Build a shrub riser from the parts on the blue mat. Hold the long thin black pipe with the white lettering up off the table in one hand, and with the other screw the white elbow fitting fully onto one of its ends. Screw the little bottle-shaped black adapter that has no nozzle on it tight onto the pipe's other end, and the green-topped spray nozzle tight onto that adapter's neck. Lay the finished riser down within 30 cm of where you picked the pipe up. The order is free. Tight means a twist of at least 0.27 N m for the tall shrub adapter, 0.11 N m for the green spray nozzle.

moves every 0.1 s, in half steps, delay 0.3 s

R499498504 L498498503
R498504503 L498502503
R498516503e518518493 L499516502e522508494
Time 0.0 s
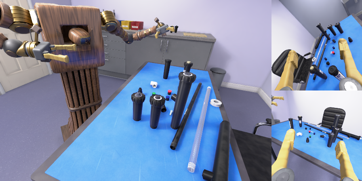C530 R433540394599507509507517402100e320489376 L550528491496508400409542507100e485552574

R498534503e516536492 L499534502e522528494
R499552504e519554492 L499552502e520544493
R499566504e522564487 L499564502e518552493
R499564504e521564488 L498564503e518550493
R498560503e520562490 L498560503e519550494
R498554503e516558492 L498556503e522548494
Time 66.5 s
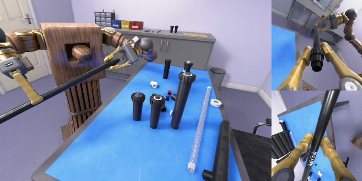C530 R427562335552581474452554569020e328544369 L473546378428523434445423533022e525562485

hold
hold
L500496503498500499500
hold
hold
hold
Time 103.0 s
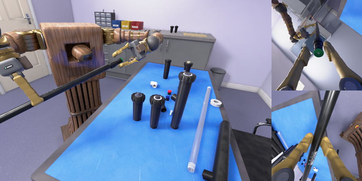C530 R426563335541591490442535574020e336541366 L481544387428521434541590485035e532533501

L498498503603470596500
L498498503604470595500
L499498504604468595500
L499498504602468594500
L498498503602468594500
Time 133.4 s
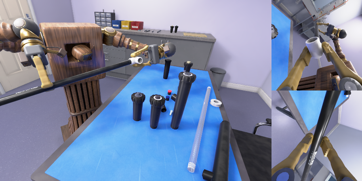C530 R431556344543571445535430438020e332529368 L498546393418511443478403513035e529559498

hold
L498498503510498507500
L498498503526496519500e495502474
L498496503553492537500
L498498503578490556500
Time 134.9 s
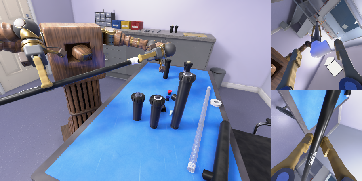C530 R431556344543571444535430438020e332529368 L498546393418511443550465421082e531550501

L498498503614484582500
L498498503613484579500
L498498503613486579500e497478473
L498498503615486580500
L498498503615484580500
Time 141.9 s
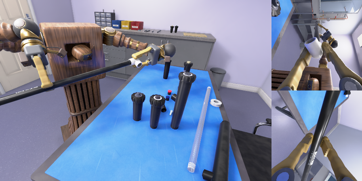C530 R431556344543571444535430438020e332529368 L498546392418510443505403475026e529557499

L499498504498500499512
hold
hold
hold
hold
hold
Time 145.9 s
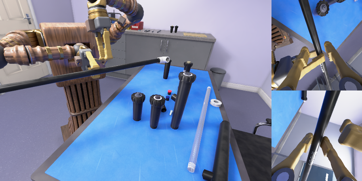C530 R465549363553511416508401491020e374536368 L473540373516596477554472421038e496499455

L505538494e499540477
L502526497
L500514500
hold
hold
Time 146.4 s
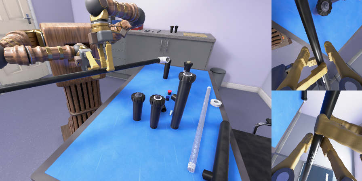C530 R465549363553511416508401491020e373536368 L474549371516596477555472421038e498504453

hold
hold
L498498503500500500462
hold
hold
hold
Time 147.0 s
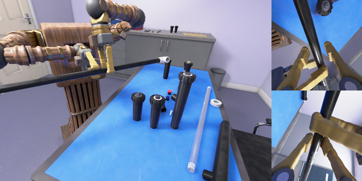C530 R465549363553511416508401491020e373536368 L474551370516596477555472421038e498505453

L499498504
hold
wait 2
R498498503500500500525
hold
hold
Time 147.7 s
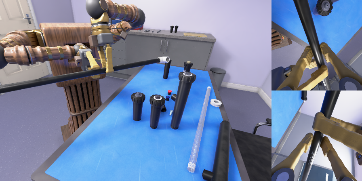C530 R465549363553511416508401491020e374536369 L474551370516596477555472421019e498505453

hold
hold
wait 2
R498498506
R494498511
R487496520
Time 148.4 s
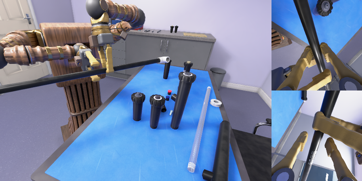C530 R465549363553511416508401491045e373536368 L474551370516596477555472421019e498505453

R474492525502498501500
R458484526506496505500
R442476511514490511500 L496498505498500499500
R426466490524486518500 L499500504497500500500
R413458463531480525500e353470483 L506508509493498502500
R403450443535476533500e330466494 L516522519487496508500
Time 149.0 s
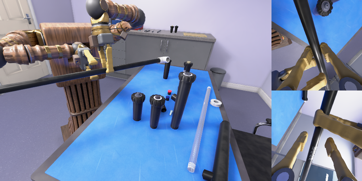C530 R461548366554513417509401490045e372535368 L474551370516596477555472421019e498505453

R398446429535474541500e332464508 L531540535480494510500
R397444424534472545500e351464519 L545558551475492514500
R400444426531472545500e388470524 L557568565475490514500
R408446432529474544500 L564574575480490513500
R425454447524476538500 L571572582488490509500e576562586
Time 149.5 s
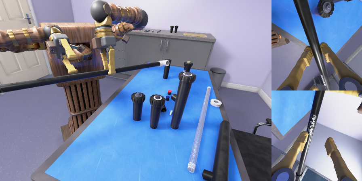C530 R443539357559542431533410472045e338525367 L478555373513594469558468425019e508508460

R445464464519482529500 L574570588495490506500e564560582
R465478479511488518500 L578564590502490504500e552554578
R482488491 L582562591509490504500e543548577
L585556590515492504500e533542569
L589552591519492504500
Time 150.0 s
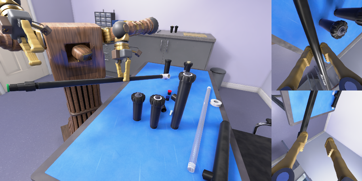C530 R427530344553568450560428465045e326520371 L492570388508591459565464433019e524518481

L593548589522492504500
L595544590526492505500
L597540587529492504500e511528536
L598536586532492504500
L593542579530492503500
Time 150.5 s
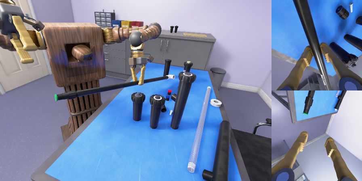C530 R425529343552570452562430465045e326520371 L508581404508594468569472433019e529523494

L583550569528494503500
L563560552520496503500
R498498503 L541568535514498501500
L520564520507498500500
L507552510
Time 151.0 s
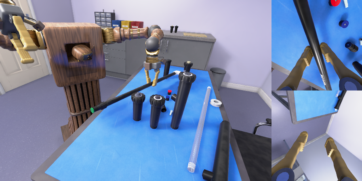C530 R425529343552570452562430465045e326520371 L529591421506599490573489433019e532528504

L500534503
L499520502
L499510502
Le499516472
hold
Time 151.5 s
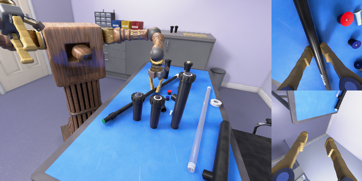C530 R425529343552570452562430465045e326520371 L533602424505600495574493433019e532531504

hold
hold
hold
L498498503501500498519
hold
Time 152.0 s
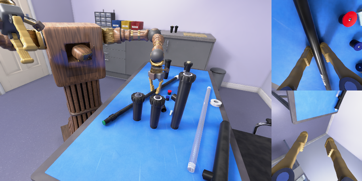C530 R425529343552570452562430465045e326520371 L533604424505600495574493433019e532532504

hold
L498498503500500500500
hold
hold
hold
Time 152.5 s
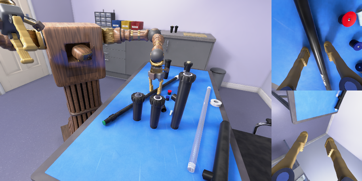C530 R425529343552570452562430465045e326520371 L533603424506600495574492433038e532532503

L498496503
L498490503498500499500
L498476503497500498500
L499458502495500494500
L499432502490500490500
L500410500487500488500
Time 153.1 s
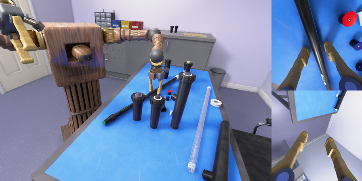C530 R425529343552570452562430465045e326520371 L533603424506600495574492433038e532532504

L500384500484500485500e497470508
L500368500482500481500e495468506
L500368500482500481500
L500378500483500482500
L499406502487500488500
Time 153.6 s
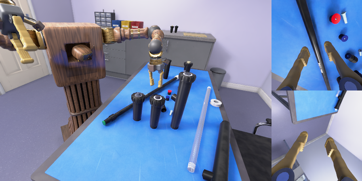C530 R425529343552570452562430465045e326520371 L533590423512598488573483434038e532527508

L499436502
L499464502495500496500
hold
hold
hold
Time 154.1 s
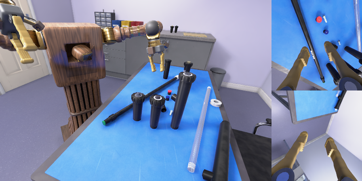C530 R425529343552570452562430465045e326520371 L533567423523595477570468437038e530521513

hold
hold
hold
hold
hold
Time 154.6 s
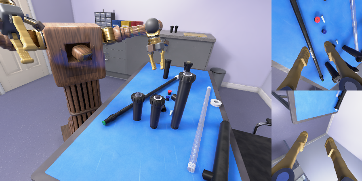C530 R425529343552570452562430465045e326520371 L533566423523594476570467437038e530521513

hold
hold
hold
hold
hold
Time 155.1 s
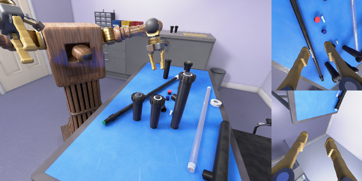C530 R425529343552570452562430465045e326520371 L533566423523594476570467437038e530521513

done
